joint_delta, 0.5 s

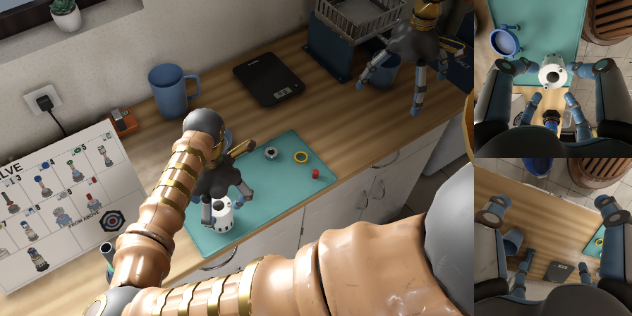R joints 99 61 -115 126 52 -89 -16, 424 -422 216, 0 0 -100, 64 77 0, 195, tips 0 -110 179, 109 0 179, 0 109 179, -109 0 179. L joints 48 54 -109 100 51 -81 94, 572 139 120, 0 0 -100, -84 -54 0, 81, tips 0 50 179, 50 0 179, 0 -50 178, -51 0 178. Torso joints 668. Camera 131 458 1050, 43 -39 -81, -72 -69 -5

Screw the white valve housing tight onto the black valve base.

R500500499500500500500500t500500500m500500500 L493481484460482532489497t500499500i499500500m500501501r501500501
